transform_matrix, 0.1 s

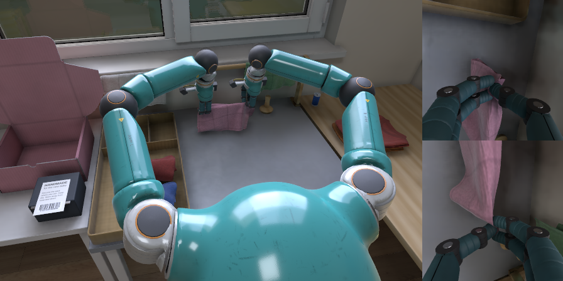R 653 -138 109, 34 -1 -94, 94 -1 34, 0, tips 0 -3 142, 12 6 144, -12 5 144. L 652 34 111, 34 0 -94, 94 0 34, 0, tips 0 4 142, 12 -5 144, -12 -6 145. Base. Camera -224 179 721, 74 -15 -65, -20 -98 0
right matrix: 0.017 0.939 0.343 0.653 1.000 -0.015 -0.011 -0.138 -0.005 0.343 -0.939 0.109; gripper: 0.000; thumb: 0.000 -0.003 0.142; index: 0.012 0.006 0.144; middle: -0.012 0.005 0.144
left matrix: -0.002 0.940 0.341 0.652 1.000 0.001 0.004 0.034 0.003 0.341 -0.940 0.111; gripper: 0.000; thumb: 0.000 0.004 0.142; index: 0.012 -0.005 0.144; middle: -0.012 -0.006 0.145
base: 0.000 0.000 0.000

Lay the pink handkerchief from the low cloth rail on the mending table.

right matrix: 0.018 0.933 0.359 0.645 1.000 -0.014 -0.011 -0.139 -0.006 0.360 -0.933 0.105; thumb: 0.000 0.019 0.126; index: 0.012 -0.013 0.133; middle: -0.012 -0.015 0.134
left matrix: -0.003 0.934 0.357 0.644 1.000 0.001 0.003 0.034 0.003 0.357 -0.934 0.107; thumb: 0.000 -0.019 0.126; index: 0.012 0.014 0.134; middle: -0.012 0.014 0.133
